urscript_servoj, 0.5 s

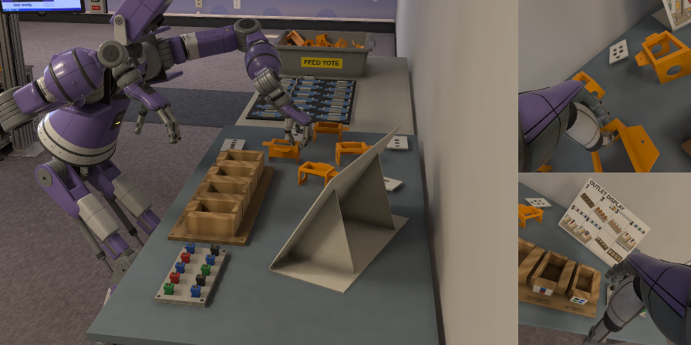R joints 118 90 -54 123 87 -85 33, 431 -360 248, 0 0 -100, 100 0 0, 96, tips 15 -12 123, 21 106 124, 4 106 125, -13 107 122. L joints 138 43 -118 104 58 -62 86, 600 177 58, 0 0 -100, -98 -20 0, 6, tips 15 -34 124, 24 -56 125, 7 -55 125, -10 -40 63. Torso joints 331. Base. Camera 1374 -1747 843, -39 83 -39, 90 43 0
servoj([2.0548, 1.5788, -0.9388, 2.1442, 1.5167, -1.4819, 0.5719]) # right
rq_move(0) # right
set_thumb([0.015, -0.012, 0.123]) # right
set_index([0.021, 0.106, 0.124]) # right
set_middle([0.004, 0.106, 0.125]) # right
set_ring([-0.013, 0.107, 0.122]) # right
servoj([2.4127, 0.7444, -2.0606, 1.8172, 1.0069, -1.0818, 1.4923]) # left
rq_move(239) # left
set_thumb([0.015, -0.034, 0.124]) # left
set_index([0.024, -0.056, 0.125]) # left
set_middle([0.007, -0.055, 0.125]) # left
set_ring([-0.010, -0.040, 0.063]) # left
set_torso([0.331])
set_base([0.000, 0.000, 0.0000])

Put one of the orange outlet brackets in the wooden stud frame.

servoj([2.4350, 0.7509, -2.0464, 1.8231, 1.0354, -1.0998, 1.4703]) # left
rq_move(255) # left
set_thumb([0.016, -0.050, 0.119]) # left
set_index([0.022, -0.047, 0.122]) # left
set_middle([0.006, -0.047, 0.122]) # left
set_ring([-0.010, -0.041, 0.057]) # left
